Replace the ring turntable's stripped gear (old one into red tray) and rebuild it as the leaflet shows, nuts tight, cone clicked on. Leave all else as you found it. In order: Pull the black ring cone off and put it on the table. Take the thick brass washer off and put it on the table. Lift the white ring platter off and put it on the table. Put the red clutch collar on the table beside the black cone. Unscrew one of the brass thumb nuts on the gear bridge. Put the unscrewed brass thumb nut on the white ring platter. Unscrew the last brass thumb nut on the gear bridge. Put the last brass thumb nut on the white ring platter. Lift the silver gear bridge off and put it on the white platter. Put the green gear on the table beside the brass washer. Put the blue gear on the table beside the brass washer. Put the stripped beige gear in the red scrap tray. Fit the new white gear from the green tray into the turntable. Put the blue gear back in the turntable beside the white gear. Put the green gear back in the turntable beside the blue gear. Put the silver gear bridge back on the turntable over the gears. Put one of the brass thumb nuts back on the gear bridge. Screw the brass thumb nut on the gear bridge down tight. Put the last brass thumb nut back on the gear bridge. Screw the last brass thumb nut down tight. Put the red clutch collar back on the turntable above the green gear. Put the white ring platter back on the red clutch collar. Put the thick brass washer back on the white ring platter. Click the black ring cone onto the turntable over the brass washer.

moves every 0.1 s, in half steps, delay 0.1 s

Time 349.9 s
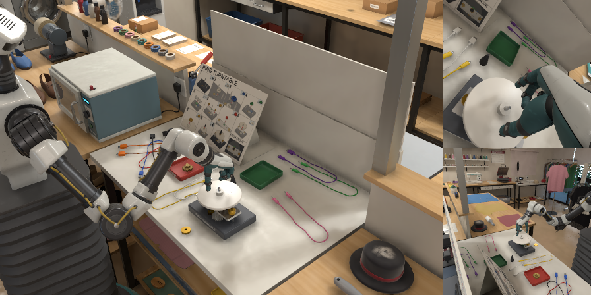C533 R489735561500600500576500565062t515495625i518601626m506544587r490540566l479539559e413731512

Rt500492498i497505498m501498491
Rm500499495
hold
R488496495500504500500t500511501i500489501
R469496482500514500500i500489502
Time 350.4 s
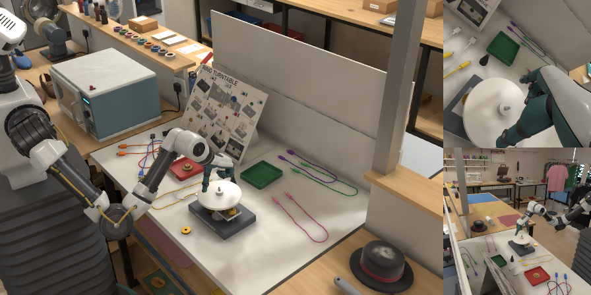C533 R488735561500600500576500565068t515490624i515603625m506543574r490540566l478539559e413731511

R444496466500530500500t500513500i500487500
R421496452500550500500t500510496i500487490
R411504448500566500500t500512490i500488487
R411520448500576500500t501512484i501489484
R427542457500578500500t501510486i501492491
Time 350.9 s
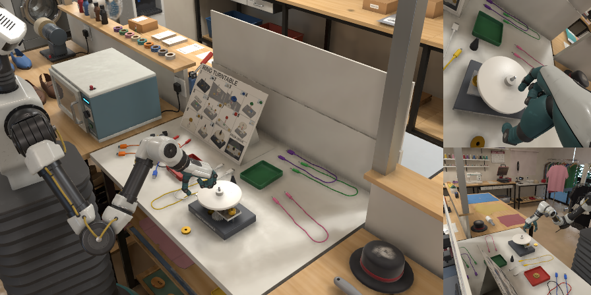C533 R472736550501600500595499531038t515510618i516582615m506543574r490540566l478539559e402734499

R444564468498576500500t500505492i500496495
R461584479498574502500t500503497i500497499
R473600486498572504500i500498499
R483598491498562502500t500503499i501495499m500500499r500500498l501500499
R490584495496542500500t500502500i500499500m500501500r500500499l501500500
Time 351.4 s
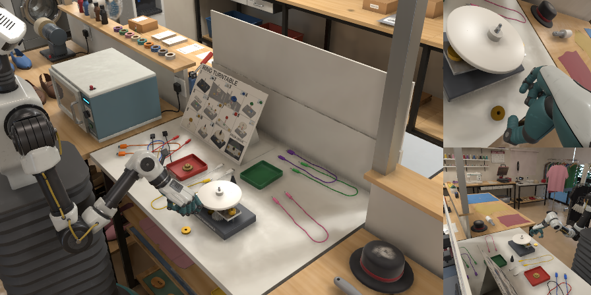C533 R460756543500600501594500466026t516518607i516574607m506543574r490540566l478539559e377748519

R496558500498522500500t500501500i500501501
R500528502498510500500m500500501r500500501
R500506504i500501500
hold
hold
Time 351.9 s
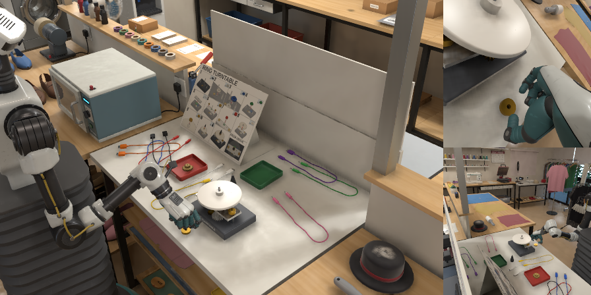C533 R460766542500600499587499451025t516519607i517574608m506544575r490540566l479539559e370750525

hold
hold
R500498502
R502498502
hold
R500498502
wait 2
R498512504
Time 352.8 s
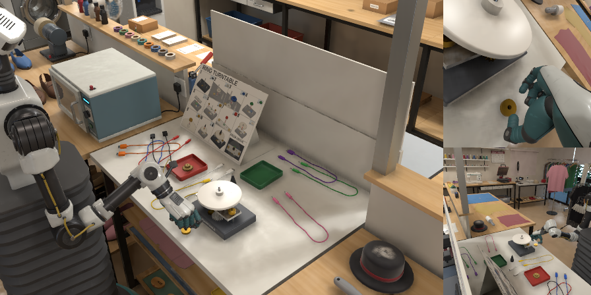C533 R460767542500600499588499452025t516519607i517574608m506544575r490540566l479539559e370750526

R498528504
R498532504
R500524502502500500500t500505500i500495500
R500514502
R500506502t501504500i501495500
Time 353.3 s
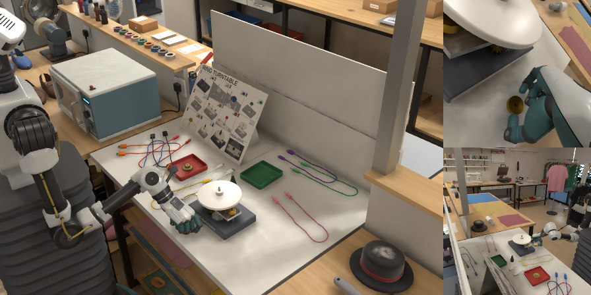C533 R460772543500600500588500452024t516520607i517573608m506544575r490540566l479539559e368750525

Ri501495500
Rt501502500i501495500
Rt500503500i499500500
Rt500500499i500499499m500500499r500500499
Rt500503498i501496498m500500497r500500497l500500498
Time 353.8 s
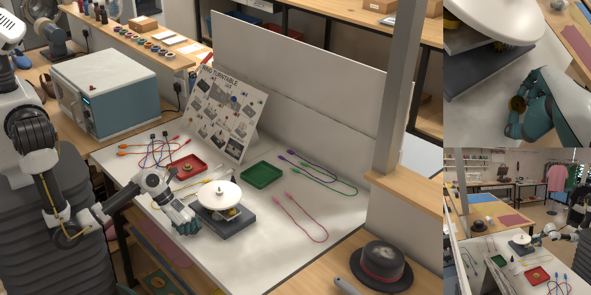C533 R460774543500600500588500452016t517524607i517567608m506543575r490540566l479539559e368750525

Rt500505498i501492497
Rt500507498m500500497r500500497l500500497
R498486502t499502499i500496499m500500497r500500497
R498466502500498500500t500502499m500500497l501501498
R502438502498486500500m500500497r500500497l501501498
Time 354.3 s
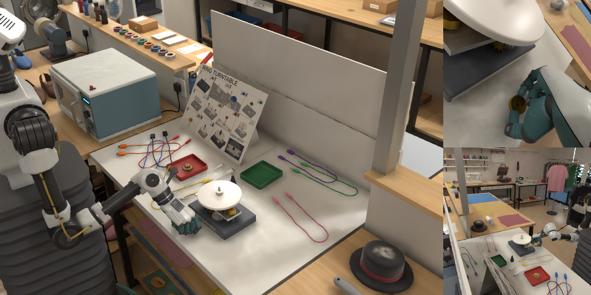C533 R460773543500600500588500452016t517525607i517567608m506544571r490540563l479540556e368750525

R504414504498470500500m500500497l500501498
R508400507500452500500m500500497r500501497l500500498
R513396511502440502500m500500497l500500498
R525398518500432502500t499503498i501495497m500500497r500501498l500501498
R538402527500426500500t499504498i501494497m500501498r500501498
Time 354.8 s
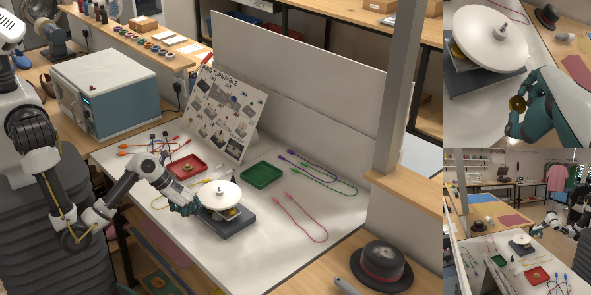C533 R462752544500600500598500481016t517525607i517567608m506544566r490541559l479540553e379748516

R553424538500426500500t499505498i501493497m500501498l500501499
R569450549500426502500t500506497i501492497r500501499
R580476556502430502500t501507497i502491496r500501499l500500499
R586494560502438500500
R575506551502452498500t501509496i502489496r500501499
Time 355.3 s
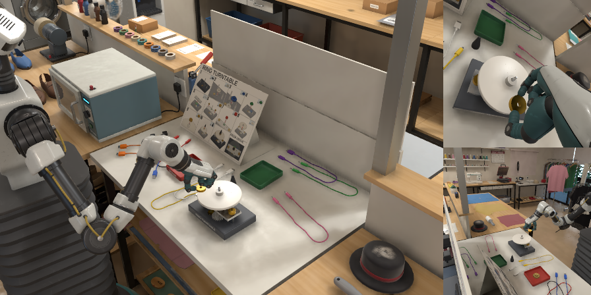C533 R477736553499600499589501545016t517525607i517567607m506545563r490542557l478542551e404733502

R552518536502470498500
R529520518502484500500
hold
R500500504502500498500
R498496502t499506498i501492497
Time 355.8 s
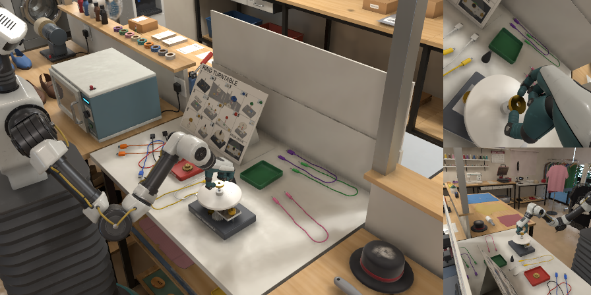C533 R489740561499600499575501566016t518525607i518567608m506545563r490543556l478542551e412732512

Rt499504498i500494498
hold
R498498502i501494498
hold
R494500500
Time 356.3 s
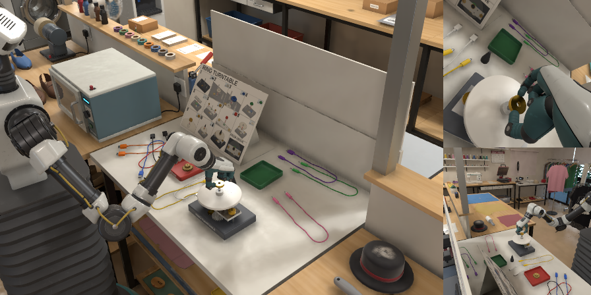C533 R489740561500600500575500566016t517525607i517567608m506545563r490543556l478542551e411732512

R494502500
R496504502
R498506502
R498508502
R498508500
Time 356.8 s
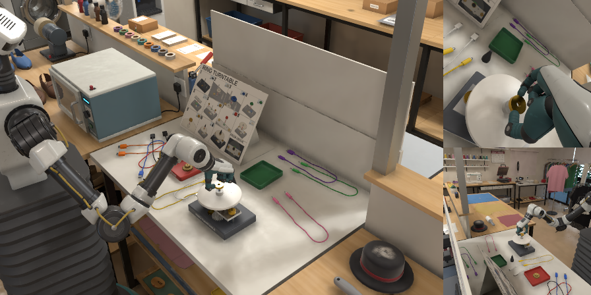C533 R489741561500600500575500566016t517525607i517567608m506545563r490543556l478542551e411733512

R496506500
R496506502
R498506502
R498506502
R498506502
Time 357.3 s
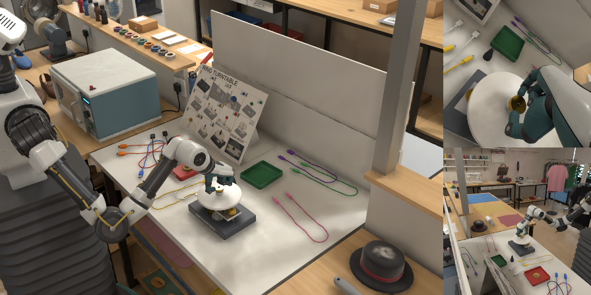C533 R489744561500600500575500566016t517525607i517567608m506545563r490543556l478542551e409734512

R498504502
hold
hold
hold
hold
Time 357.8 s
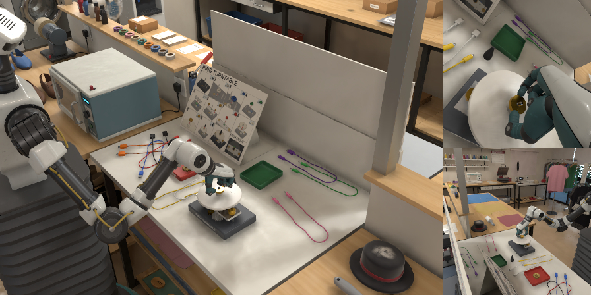C533 R489745561500600500575500566016t517525607i517567608m506545563r490543556l478542551e409734512

R496498500
hold
R496496500
hold
hold
